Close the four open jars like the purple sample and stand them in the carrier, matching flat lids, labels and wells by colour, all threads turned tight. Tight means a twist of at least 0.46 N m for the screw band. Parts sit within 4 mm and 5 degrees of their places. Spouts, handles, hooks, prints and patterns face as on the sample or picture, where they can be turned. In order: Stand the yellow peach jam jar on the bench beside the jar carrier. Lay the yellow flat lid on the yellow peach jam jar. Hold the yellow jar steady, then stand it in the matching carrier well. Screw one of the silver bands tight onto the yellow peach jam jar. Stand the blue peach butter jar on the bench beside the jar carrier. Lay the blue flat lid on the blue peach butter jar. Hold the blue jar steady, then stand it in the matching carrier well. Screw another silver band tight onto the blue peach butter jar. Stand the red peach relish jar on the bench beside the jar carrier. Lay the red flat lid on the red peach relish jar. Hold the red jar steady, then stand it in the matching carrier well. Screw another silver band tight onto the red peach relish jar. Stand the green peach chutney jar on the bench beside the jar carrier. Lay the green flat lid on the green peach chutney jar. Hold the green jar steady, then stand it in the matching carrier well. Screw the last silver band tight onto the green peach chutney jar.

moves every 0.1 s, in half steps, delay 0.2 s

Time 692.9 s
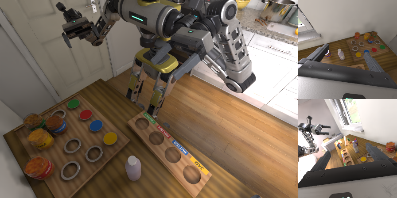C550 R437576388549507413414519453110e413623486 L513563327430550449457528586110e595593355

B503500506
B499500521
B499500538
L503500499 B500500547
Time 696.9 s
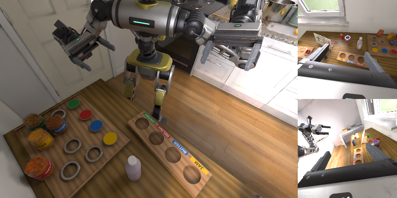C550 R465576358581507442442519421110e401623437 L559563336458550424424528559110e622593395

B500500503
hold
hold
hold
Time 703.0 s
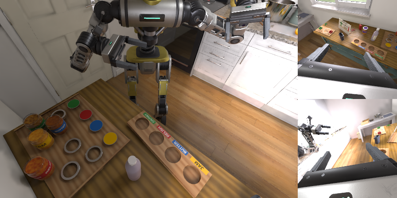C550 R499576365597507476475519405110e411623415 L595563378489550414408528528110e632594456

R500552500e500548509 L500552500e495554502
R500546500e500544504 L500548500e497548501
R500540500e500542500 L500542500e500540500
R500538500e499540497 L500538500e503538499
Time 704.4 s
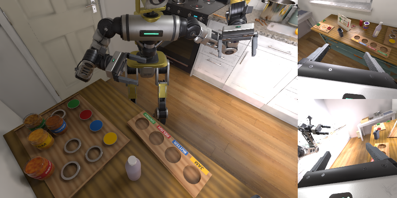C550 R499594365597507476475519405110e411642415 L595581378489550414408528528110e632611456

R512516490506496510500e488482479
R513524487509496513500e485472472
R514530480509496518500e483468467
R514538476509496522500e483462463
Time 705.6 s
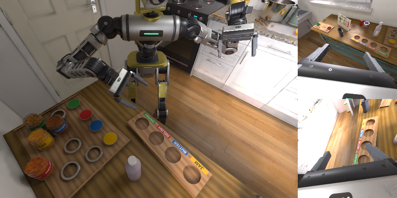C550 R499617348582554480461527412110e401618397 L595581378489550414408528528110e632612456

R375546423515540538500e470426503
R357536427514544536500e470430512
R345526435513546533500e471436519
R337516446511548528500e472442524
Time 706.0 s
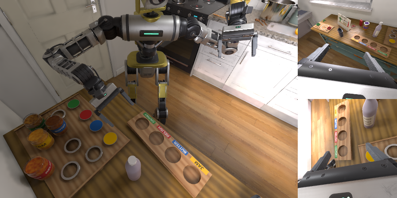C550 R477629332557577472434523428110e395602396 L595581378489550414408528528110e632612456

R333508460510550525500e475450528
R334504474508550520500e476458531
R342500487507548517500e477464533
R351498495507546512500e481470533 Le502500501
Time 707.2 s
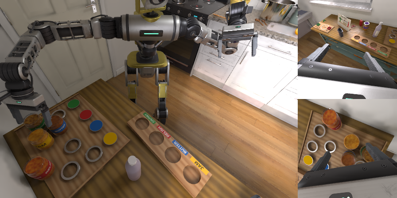C550 R392632323497594466401501511110e383581413 L595581378489550414408528528110e632611456

hold
hold
R500500500
hold
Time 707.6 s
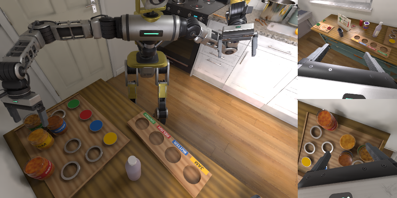C550 R390632323495594466401500514110e383581413 L595581378489550414408528528110e632611456

L499502497
L498504495501502503500
L495508491502506505500
L492514485502508505500e495514491
L489518481501510507500e493520488
L487520476502512510500e492520489
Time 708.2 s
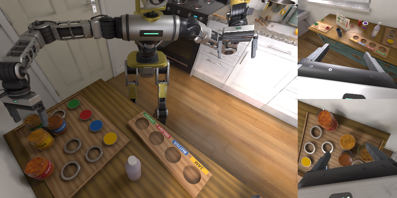C550 R390632323495594466401500514110e383582413 L595582377485550415408525531110e632612456

L483524471503516513500e490522488
L478528467503518513500e489524486
L473532464502518514500e488528483
L468536462502518514500e486532480
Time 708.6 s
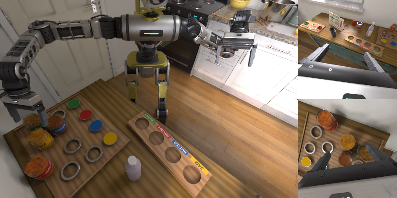C550 R390632323495594466401500514110e383581413 L591587371473550418410518541110e630616454

L462540459501520516500e484532479
L454542457500522518500e480532477
L446546456500524518500e477534473
L437548456498524517500e477534471
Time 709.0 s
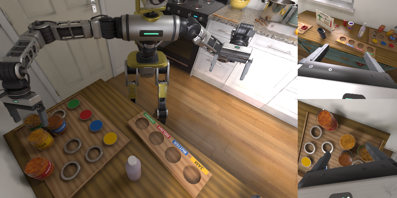C550 R390632323495594466401500514110e383582413 L584595363456547424416507553110e627622449

L430550457498524517500e475534470
L422552459498524517500e472532466
L413552464499526515500e470530465
L404552468497526514500e469528463
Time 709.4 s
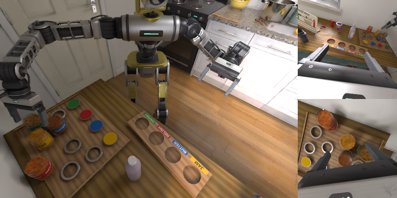C550 R390632323495594466401500514110e383582413 L569605353437540433427497568110e622629443

L398552472496524513500e469526464
L394554479496524512500e467524464
L390552488497524510500e468520462
L388550496496522507500e469518464
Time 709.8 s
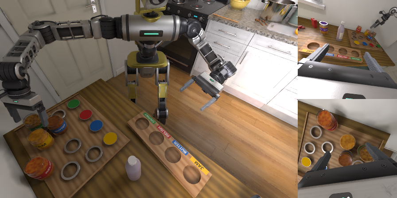C550 R390632323495594466401500514110e383582413 L548617347422531446441492581110e616635435

L389550503496522504500e469514464
L393548510496522503500e469512464
L396546516496520503500e469510467
L403544521495518502500e472508471
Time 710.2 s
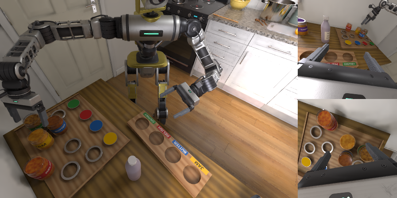C550 R390632323495594466401500514110e383582413 L524628347412526460457491590110e608639427

L412540526494518499500e474506472
L421538528495518497500e477504473
L430534528495516497500e478502476
L440530526496512498500e481500480
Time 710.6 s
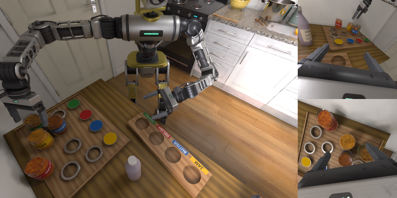C550 R390632323495594466401500514110e383582413 L504637352407524472470495595110e602641421

L450528524496510498500e484500483
L461522521496510498500e487500487
L471518517496508498500e489500490
L480512513e495500493
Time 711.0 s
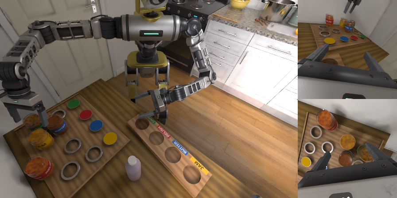C550 R390632323495594466401500514110e383582413 L492643357405525480479498598110e598642416

L489506508498502499500
hold
hold
R500502500500500500488 L500502500500500500491
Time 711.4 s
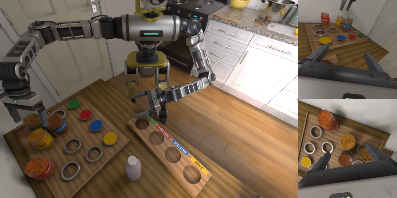C550 R390632323495594466401500514110e383582413 L488645360405525482482500598110e596642414

R500514500 L500514500
R500528500 L500528500
R500536500 L500534500
R500534500 L500534500
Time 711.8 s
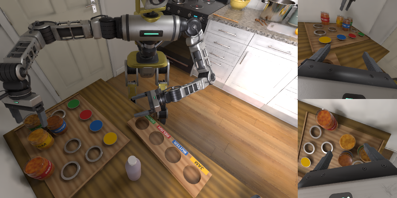C550 R390634323495594466401500514098e383582413 L488647360405525482482500598101e596642415

R500520500 L500522500
R500506500
hold
hold
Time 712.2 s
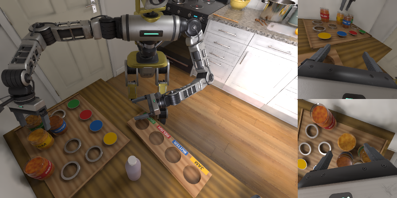C550 R390639323495594466401500514098e383583413 L488653360405525482482500598101e595644417

hold
R499508497e504494497
R499520493
R498538486
R498556481
R498564477
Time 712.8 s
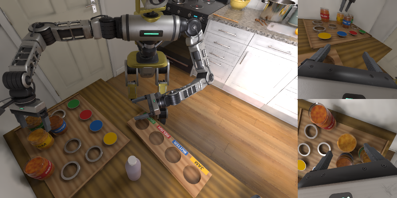C550 R389642322495594466401500514098e383583412 L488653360405525482482500598101e595644417

R497562479
R497546483
R498528490
R498514495
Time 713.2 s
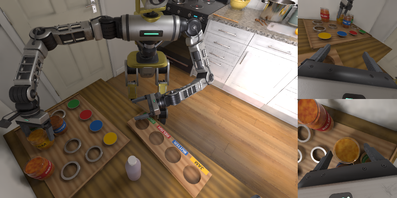C550 R389655318495594467401500514098e386585407 L488653360405525482482500598101e595644417

R499506497
R501502498
hold
R500500500
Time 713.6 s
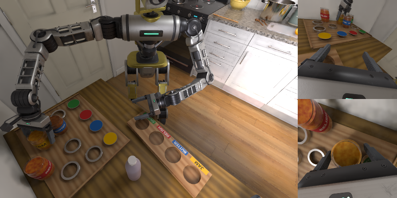C550 R389658317495594467401500514098e387587404 L488653360405525482482500598101e595644417

R500500500500500500464
hold
hold
R500500500
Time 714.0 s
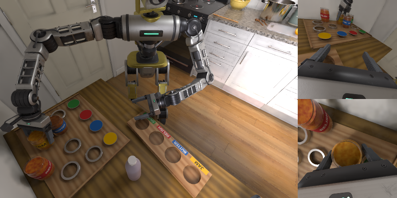C550 R389658317495594466401500514071e387587404 L488653360405525482482500598101e595644417

hold
R500500500500500500491
hold
hold
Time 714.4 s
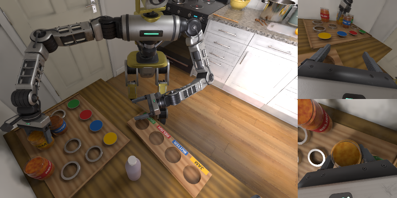C550 R389658317495594466401500514069e387587404 L488653360405525482482500598101e595644417

R500486500
R504468500
R526448493
R555440489497498501500
R584460488499496502500
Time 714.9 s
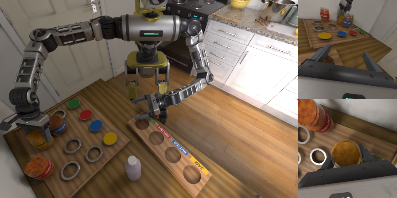C550 R389654317495594467401500514069e387586405 L488653360405525482482500598101e595644417

R603484491500496500500e519488471
R612498499500494500500e519488471
R610500512500494500500e516492477
R606500530501494498500e509498487
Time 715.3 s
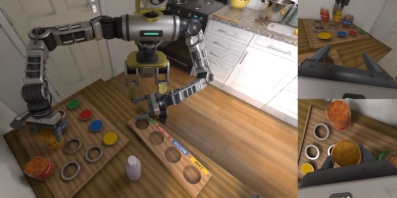C550 R408648314496594466401500511069e389583401 L488653360405525482482500598101e595644417

R601500543501494498500e506496492
R595500556498494499500e505494494
R591500565500494500500
R587500572501494498500
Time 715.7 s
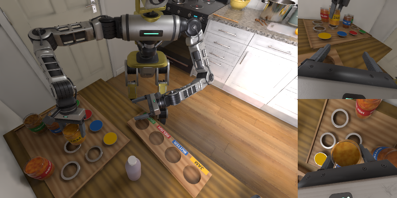C550 R430648321498594466400500507069e391582398 L488653360405525482482500598101e595644417

R584500573501494498500
R584500575500494500500
R584500575500496500500
R584500575500496500500
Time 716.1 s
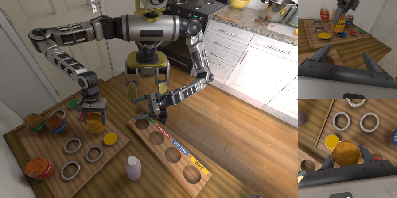C550 R449649336499594466400500503069e392582396 L488653360405525482482500598101e595644417

R581506571500494500500e541498458
R569528559
R551550545501496498500
R527552527
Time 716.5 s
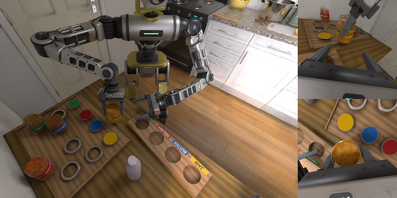C550 R467650351500594465400500499069e398582389 L488653360405525482482500598101e595644417

R507538508
R500520500
R500508500
hold
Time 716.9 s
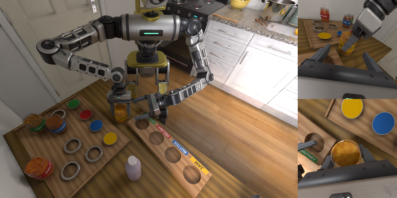C550 R472660355501594465400500498069e403587384 L488653360405525482482500598101e594643417

hold
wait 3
R500508500502500501528
hold
R498504499
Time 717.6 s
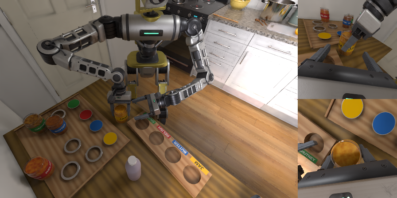C550 R472660355501594465400500498070e403588384 L488653360405525482482500598101e594643417

hold
hold
hold
R500486500
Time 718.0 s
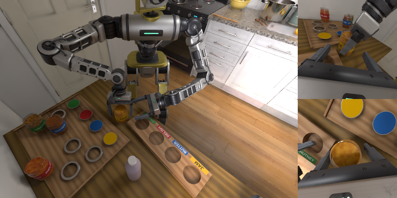C550 R472661355501594466400500498097e403588384 L488653360405525482482500598101e594643417

R499472497
R501450480e498470499
R501436462e503460499
R498440441498496499500
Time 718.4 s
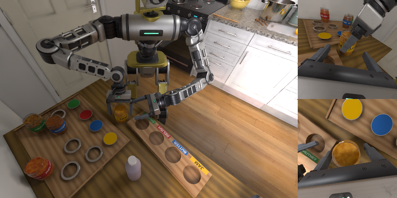C550 R472657355501594466400500498097e403587384 L488653360405525482482500598101e594643417

R490460426496490498500
R479500421494482499500
R472540421492474498500
R469556427492472498500
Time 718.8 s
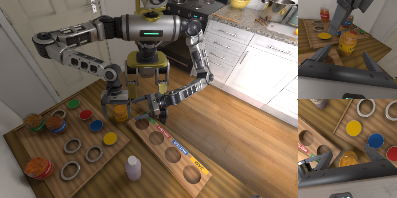C550 R471646341503593464400501493097e403580385 L488653360405525482482500598101e595644417

R470554434491476500500
R478540454493482501500
R487526471496490500500
R495512488496496498500
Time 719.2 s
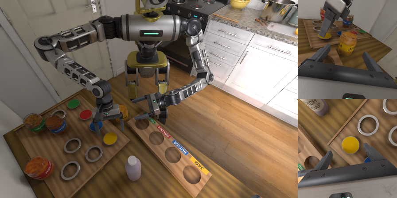C550 R464657326510591461403500475097e401585386 L488653360405525482482500598101e595644417

R497504496498498499500
hold
hold
hold
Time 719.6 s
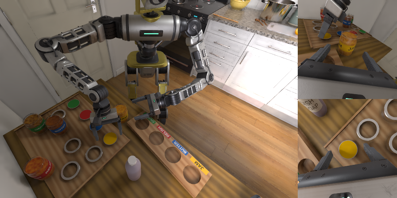C550 R463659324512591459404500471097e401587387 L488653360405525482482500598101e595644417

R502510501e504496496
R502522501
R500528500
R498526499
R498518499
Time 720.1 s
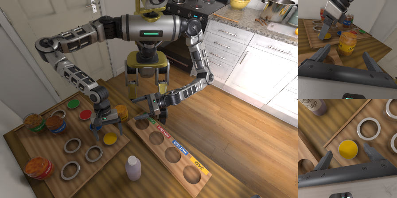C550 R463661324512591459404500471097e401587386 L488653360405525482482500598101e595644417

R500510500
hold
hold
R500500500500500500465
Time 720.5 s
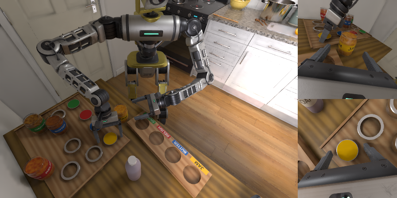C550 R463665324512591459404500471097e402589385 L488653360405525482482500598101e595644417

hold
hold
hold
hold
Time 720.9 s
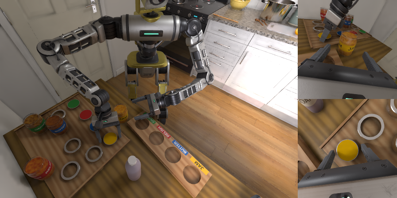C550 R463666324512591459404500471067e402589385 L488653360405525482482500598101e595644417

hold
R500488500
R501470503
R503444508
R505424518500502500500
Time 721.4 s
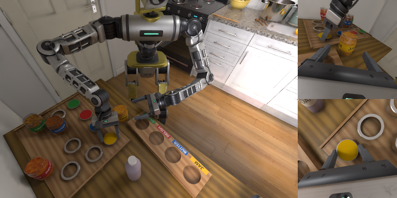C550 R463665324512591459404500471065e402589386 L488653360405525482482500598101e595644417

R509420540
R516428562500504500500
R522444578e485472517
R526462588502504501500e487478513
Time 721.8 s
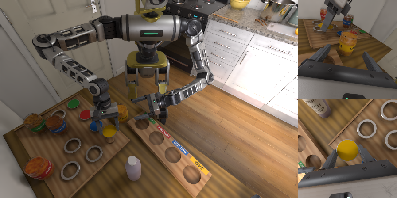C550 R464650328512590459404500472065e399583389 L488653360405525482482500598101e595644417

R525486590502504501500e492492507
R523506585500504500500e497502501
R518512563
R512510539503502499500
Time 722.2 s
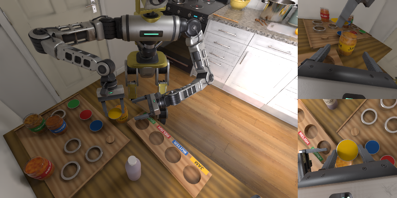C550 R469642346511590459403500474065e396579392 L488653360405525482482500598101e595644417

R505506518
hold
R500500500
hold
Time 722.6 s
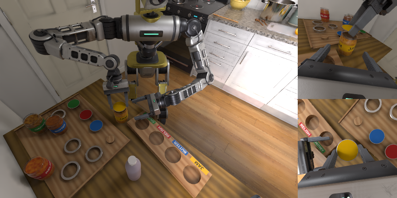C550 R472644356510591459403500476065e397580391 L488653360405525482482500598101e595644417

hold
R500508500
R500516500
R500520500
R500518500
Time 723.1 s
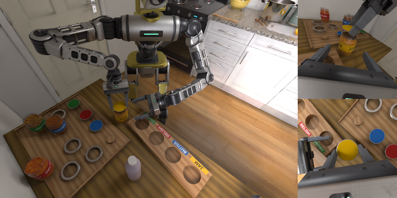C550 R472644356510591459403500476065e397581391 L488653360405525482482500598101e595644417

R500512500
R499508502
hold
R500500500499500502533
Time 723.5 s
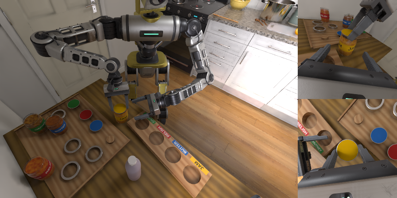C550 R472648356510591459403500476065e397582390 L488653360405525482482500598101e595644417

hold
hold
R500500500
hold
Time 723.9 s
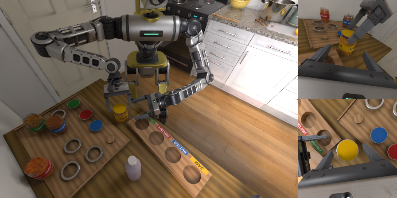C550 R472648356510591459403500476098e397583390 L488653360405525482482500598101e595644417

hold
R500484500 L486504497
R496468498500498500500 L468508493
R483454485503484508500 L441512489
R464450469505468516500 L425512485
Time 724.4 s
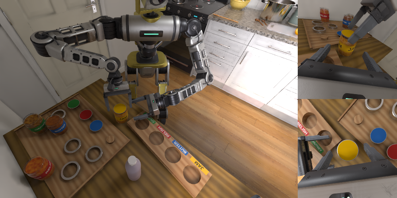C550 R472646356510591459403500476098e397582390 L486654359405525482482500598101e594644416

R448466456507452521500 L435508488
R436488448510442525500e480484526 L456502490
R432504444512436526500 L476502495
R433512442510436525500 L490502497500500500460
